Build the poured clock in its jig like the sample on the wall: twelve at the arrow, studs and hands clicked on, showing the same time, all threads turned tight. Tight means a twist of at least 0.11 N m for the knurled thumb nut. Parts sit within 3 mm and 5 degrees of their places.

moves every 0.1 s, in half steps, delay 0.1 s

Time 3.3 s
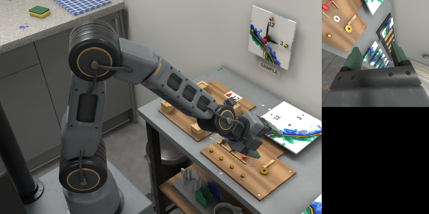C539 R564687436573562529557421522071e468596412

R533544546517444468500
R530542549524442470500
R530540551529440470500
R532546555528444475500
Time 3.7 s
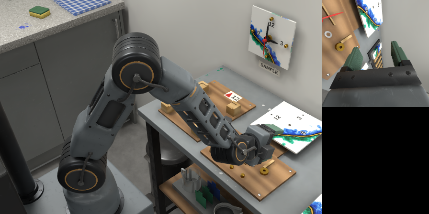C539 R571695446565538566527407527071e490606410

R535554560525452480500
R532550557517464486500
R525540547508480493500
R515522529501492498500
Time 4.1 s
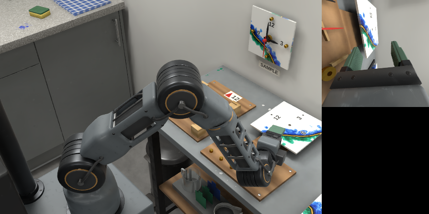C539 R577705458548522585511403519071e507623412

hold
hold
hold
R509508516
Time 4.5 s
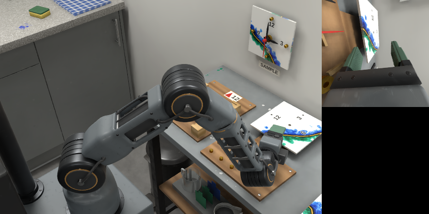C539 R577706459547523585511403520071e508624412

R516516533
R522518545
R522516545
R521512542
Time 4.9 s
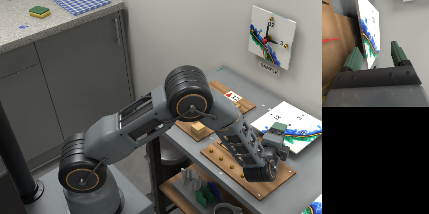C539 R582710468547523585511403520071e510628417

R521510533
R512504519
hold
hold
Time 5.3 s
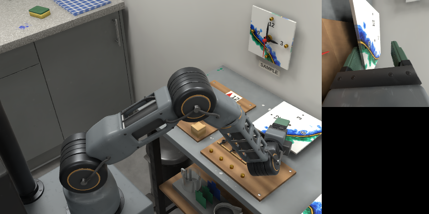C539 R584711472547523585511403520071e512631420

R500500500500500500460
R500500500500500500460
R500500500500500500460
hold
R500500500500500500460
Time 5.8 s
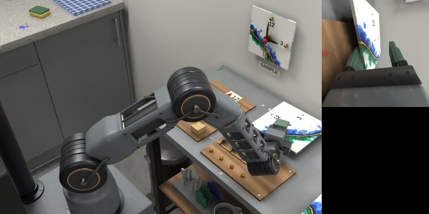C539 R584711472547523585511403520049e512631420

R500500500500500500460
R500500500500500500460
R500500500500500500465
hold
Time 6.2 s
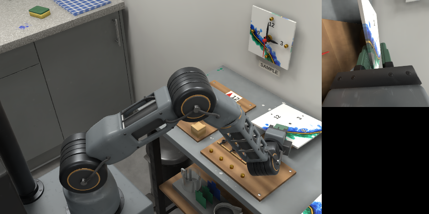C539 R584711472547523585511403520013e512631420

hold
hold
R500502500500500500500
hold
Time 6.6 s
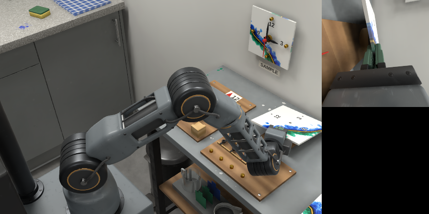C539 R584711472548522585511402519006e512631420

hold
hold
R485472498
R468442499
R436422509499510498500
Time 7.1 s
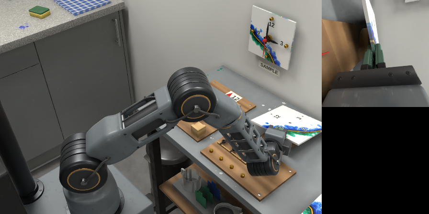C539 R582708471548523585511403520006e508625419

R413428523502522499500
R405446538502536499500
R407462545502548499500
R415476549502552499500
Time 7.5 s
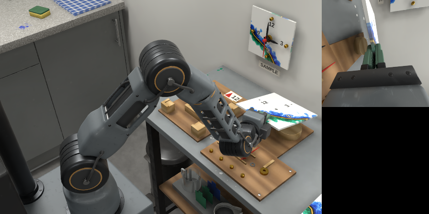C539 R563694478567522571516403516006e491609426

R421482549500550500500
R427486550500550500500
R432488552501550498500
R434490556501552498500
